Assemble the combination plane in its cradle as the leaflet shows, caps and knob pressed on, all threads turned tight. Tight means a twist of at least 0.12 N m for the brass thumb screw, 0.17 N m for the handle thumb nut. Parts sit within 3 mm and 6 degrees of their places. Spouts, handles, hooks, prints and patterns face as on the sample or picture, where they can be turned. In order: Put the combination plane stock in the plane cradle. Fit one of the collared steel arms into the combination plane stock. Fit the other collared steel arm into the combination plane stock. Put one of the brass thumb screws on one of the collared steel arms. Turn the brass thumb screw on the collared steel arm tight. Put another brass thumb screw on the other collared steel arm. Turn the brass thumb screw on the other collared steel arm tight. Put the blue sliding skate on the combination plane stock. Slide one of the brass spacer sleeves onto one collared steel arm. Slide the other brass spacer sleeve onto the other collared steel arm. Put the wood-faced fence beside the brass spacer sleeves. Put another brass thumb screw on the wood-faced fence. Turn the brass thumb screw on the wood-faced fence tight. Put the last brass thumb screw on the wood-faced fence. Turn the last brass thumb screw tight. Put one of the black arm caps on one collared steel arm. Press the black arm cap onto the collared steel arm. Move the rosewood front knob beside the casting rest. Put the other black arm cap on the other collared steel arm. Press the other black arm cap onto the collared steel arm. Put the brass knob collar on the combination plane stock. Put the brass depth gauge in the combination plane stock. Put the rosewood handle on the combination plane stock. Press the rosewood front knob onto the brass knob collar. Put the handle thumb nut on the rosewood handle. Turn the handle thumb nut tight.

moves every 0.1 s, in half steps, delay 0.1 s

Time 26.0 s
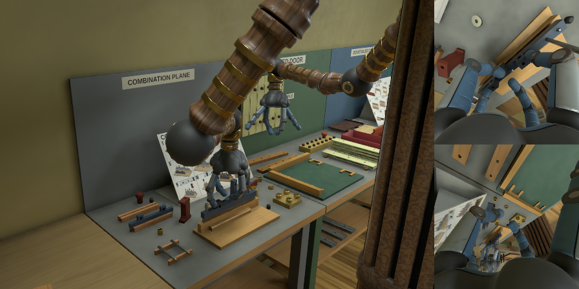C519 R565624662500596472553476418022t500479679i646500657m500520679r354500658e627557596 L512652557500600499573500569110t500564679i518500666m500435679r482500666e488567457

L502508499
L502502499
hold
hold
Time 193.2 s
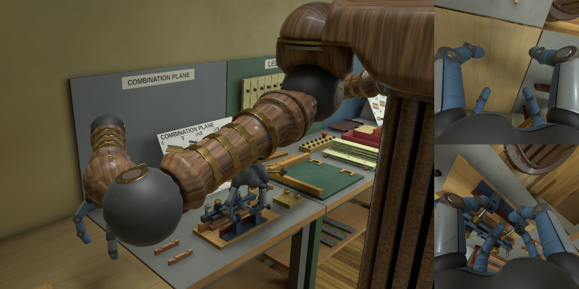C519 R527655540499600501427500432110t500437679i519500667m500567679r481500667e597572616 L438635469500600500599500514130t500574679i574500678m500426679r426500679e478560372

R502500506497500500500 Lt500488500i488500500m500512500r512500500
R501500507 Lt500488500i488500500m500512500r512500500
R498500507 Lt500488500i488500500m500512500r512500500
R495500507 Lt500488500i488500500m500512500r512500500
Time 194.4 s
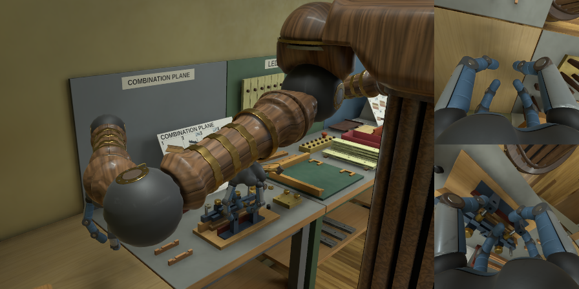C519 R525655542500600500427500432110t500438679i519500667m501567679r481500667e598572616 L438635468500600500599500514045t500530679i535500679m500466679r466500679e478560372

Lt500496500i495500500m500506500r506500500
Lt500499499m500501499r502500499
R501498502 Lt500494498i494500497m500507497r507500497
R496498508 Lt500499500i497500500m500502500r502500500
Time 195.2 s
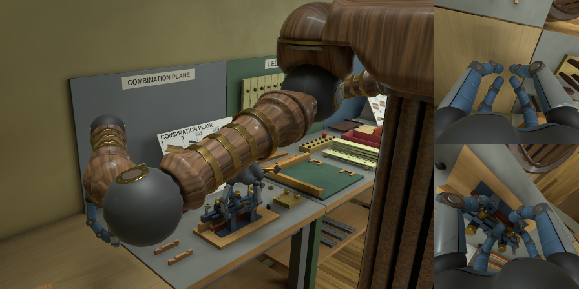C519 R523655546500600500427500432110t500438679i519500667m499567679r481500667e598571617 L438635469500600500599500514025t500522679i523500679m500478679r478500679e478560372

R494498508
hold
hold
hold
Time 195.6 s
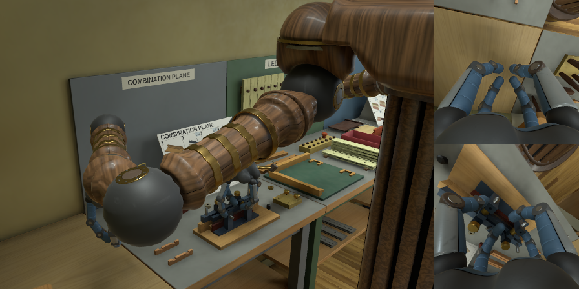C519 R521655548500600500426500432110t500438679i519500667m501567679r481500667e598571617 L438635468500600500599500514025t500522679i523500679m500477679r478500679e478560372

hold
R501500502500498500500t500518496m499472494
Rt500499500m500499500
Ri501500500m500501500r499500500
Rt500499500i502500500m500501500r498500500
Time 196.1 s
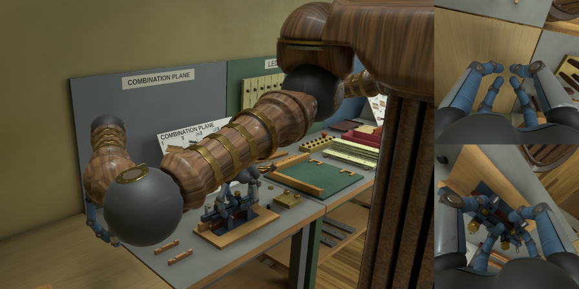C519 R521655547501600500427500432111t500437679i519500667m501567679r481500667e598571617 L438635468500600500599500514025t500522679i523500679m500477679r478500679e478560372

Rt500499500i503500501m499501500r497500501
Rt500498500i503500501m499502500r497500501
R504500499t500492500i520500507m499508500r480500507
Rt500487500i536500510m499514500r464500510
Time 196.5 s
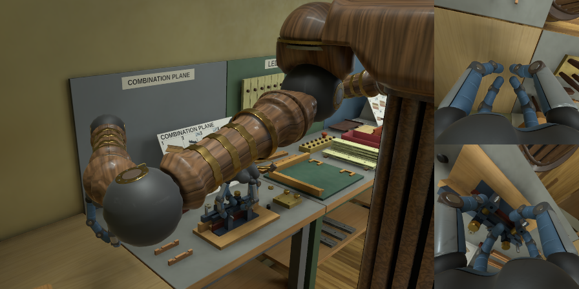C519 R521655548500600500427500432116t500434679i522500667m501570679r478500667e598571617 L438635469500600500599500514025t500522679i523500679m500477679r478500679e478560372

Rt500487500i544500509r456500509
Rt500494500i534500505m499506499r466500505
Rt500500499i520500502m500500499r478499502
Rt500503500i510500501m500497500
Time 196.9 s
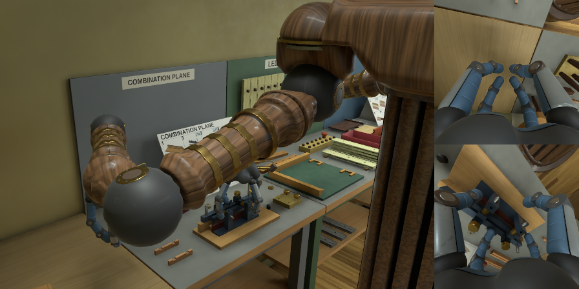C519 R521655548500600500427500432143t500420679i564500678m500583679r436500678e598571617 L438635468500600500599500514025t500522679i523500679m500477679r478500679e478560372

Rt500504500m500496500r496500500
Rt500504500m500496500
Rm500495500
Rt500501500m500495500
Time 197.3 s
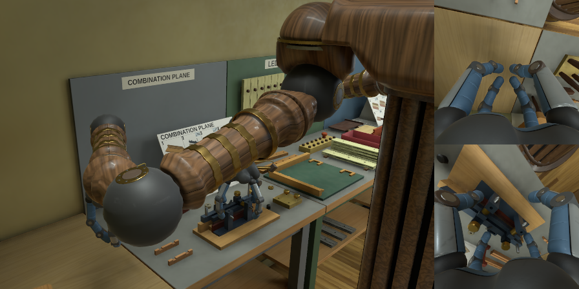C519 R521655548500600500427500432135t500425679i573500679m500579679r426500679e598571617 L438635469500600500599500514025t500522679i523500679m500477679r478500679e478560372

hold
R503490500t500506500i495500500m500496500r506500500e496490501
R503476500t500511500i489500500m500491500r511500500e495482504
R503470500t500512500i488500500m500488500r512500500
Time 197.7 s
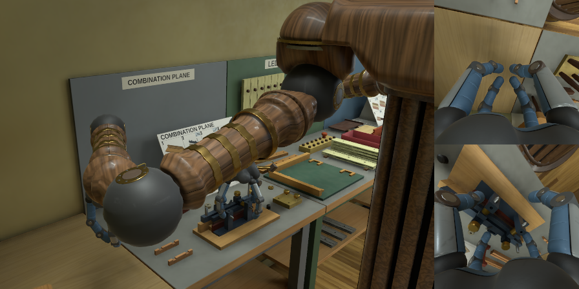C519 R521655548500600500427500432129t500426679i573500679m500575679r426500679e598570617 L438635469500600500599500514025t500522679i523500679m500477679r478500679e478560372

R503474497t500512500i488500500m500488500r512500500
R505474496500502500500t500511500i488500500m500488500r512500500
R508468494t500511500i488500500m500488500r512500500
R519468494500504500500t500511500i487500500m500488500r512500500
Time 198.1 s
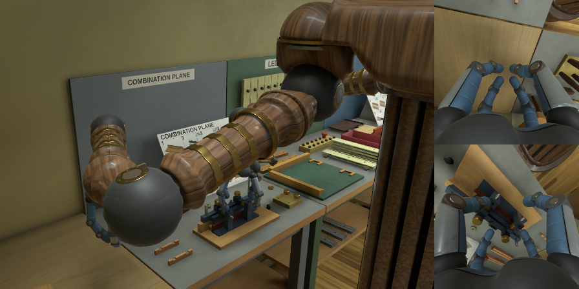C519 R521649547500600500427500432098t500443679i558500679m500561679r442500679e598567618 L438635469500600500599500514025t500522679i523500679m500477679r478500679e478560372

R533474496500508500500t500511500i487500500m500488500r512500500
R548484498500510500500t500511500i487500500m500488500r512500500
R564490501500510500500t500511500i487500500m500488500r512500500e538496520
R574496503500510500500t500511500i487500500m500488500r512500500
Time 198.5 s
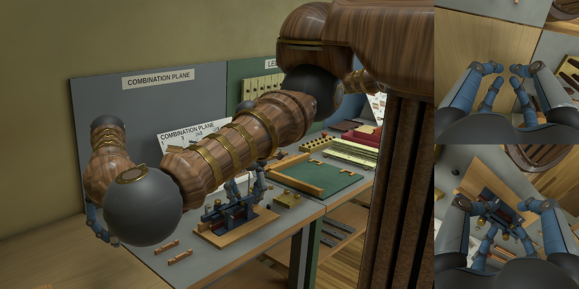C519 R527643547500600500423500436070t500457679i543500679m500546679r456500679e601566620 L438635468500600500599500514025t500522679i523500679m500477679r478500679e478560372

R578498505500512500500t500512500i488500499m500488500r512500500
R579500506500512500500t500507500i494500499m500488500r507500500
R577500508499512498500t500505500i495500500m500494500r505500500
R577500508499512498500t500501500i499500500r501500500
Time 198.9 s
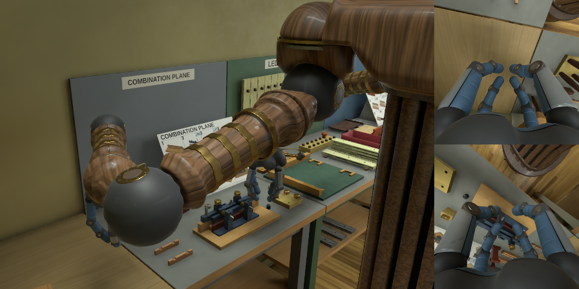C519 R544643548499600500418499443042t500471679i529500679m500532679r470500679e614567625 L438635469500600500599500514025t500522679i523500679m500477679r478500679e478560372

R575498515502512499500t500506498i490500496m500492496r510500496e562498518
R575498523502512499500t500501500i499500500m500497500r502500500e567492517
R571500528499514498500t500505498i492500497m500492497r508500497e575492515
R568500537499514498500t500499501i503500502m500502502r497500502e584494512
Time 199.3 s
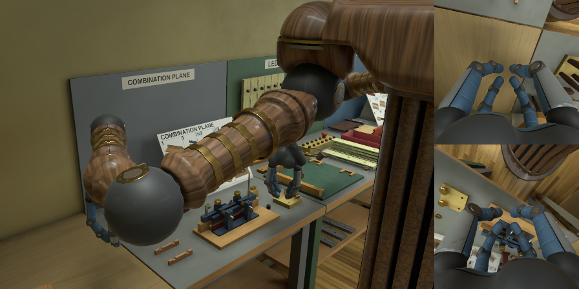C519 R560643551499600500413499451031t500475678i523500677m500525677r476500677e630567629 L438635468500600500599500514025t500522679i523500679m500477679r478500679e478560372

R562500545502514499500m500502501r498500501e586490511
R555500553502514499500
R545498559499512498500
R539500564499512498500t500499500
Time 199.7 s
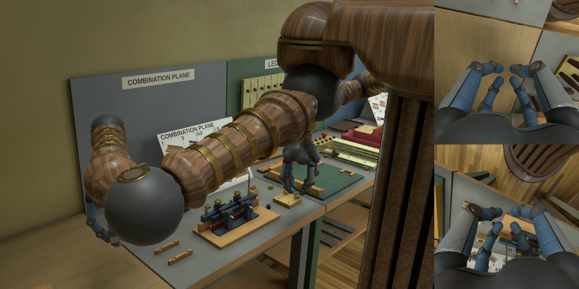C519 R574643561499600500408499461032t500474679i526500679m500526679r474500678e650565632 L438635469500600500599500514025t500522679i523500679m500477679r478500679e478560372

R534500568500512500500
R530500569500512500500
R528504570502512499500
R524512569502512499500e553484492
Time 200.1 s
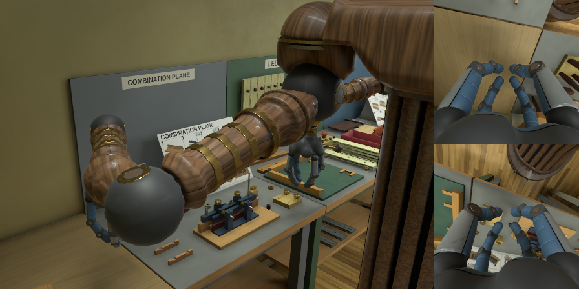C519 R581643576499600499405499470034t500473679i526500679m500526679r474500679e670561631 L438635469500600500599500514025t500522679i523500679m500477679r478500679e478560372

R516524565500514500500e542492491
R505540556501514502500
R492554543501514502500
R485560531502512499500
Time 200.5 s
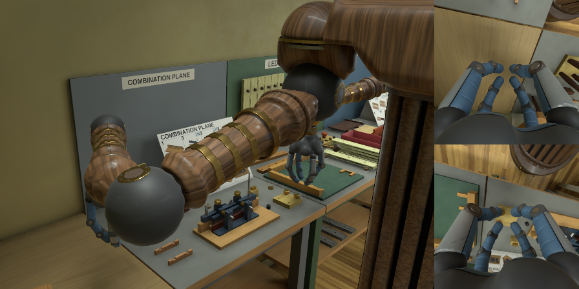C519 R584649590499600499402499480034t500473679i526500679m500526679r474500679e680560629 L438635468500600500599500514025t500522679i523500679m500477679r478500679e478560372

R483560520500510500500
R488554513501508502500
R497544505
R502530499
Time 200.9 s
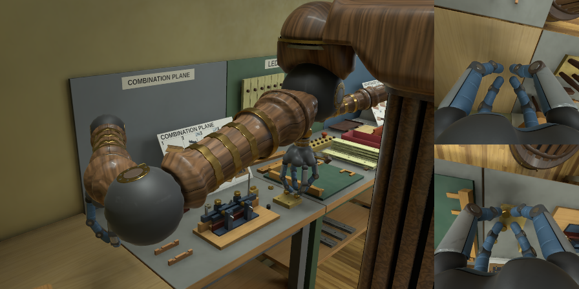C519 R580662596500600499401500488034t500473679i526500679m500527679r474500679e677569627 L438635469500600500599500514025t500522679i523500679m500477679r478500679e478560372

R504522499
R503512500
hold
R502500499
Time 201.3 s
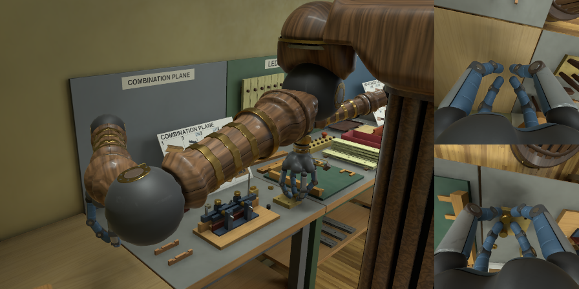C519 R580667596500600500401500488034t500473679i526500679m500527679r474500679e677572626 L438635468500600500599500514025t500522679i523500679m500477679r478500679e478560372

hold
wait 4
R503500500t500504500i495500500m500495500r504500500
R503502500
Rt500505500i495500500m500495500r505500500
